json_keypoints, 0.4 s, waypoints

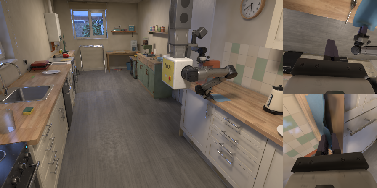R 376 -77 23, 85 0 -53, -53 0 -85, 14. L 389 184 291, 0 0 -100, 0 -100 0, 0. Base. Camera -781 -1555 723, 25 90 -36, 96 -27 0
{"right": {"points": [274.0, -76.9, 86.5, 384.7, -76.8, 37.2, 366.9, -76.8, 8.7]}, "left": {"points": [389.4, 184.4, 411.1, 389.1, 174.3, 291.1, 389.1, 194.3, 291.1]}, "base": [0.0, 0.0, 0.000]}

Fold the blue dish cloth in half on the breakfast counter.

{"right": {"points": [273.5, -77.9, 86.7, 383.4, -77.7, 36.2, 367.3, -77.6, 10.3]}, "left": {"points": [388.3, 184.2, 411.5, 388.4, 174.0, 291.5, 388.4, 194.5, 291.5]}, "base": [-0.3, 0.0, 0.000]}
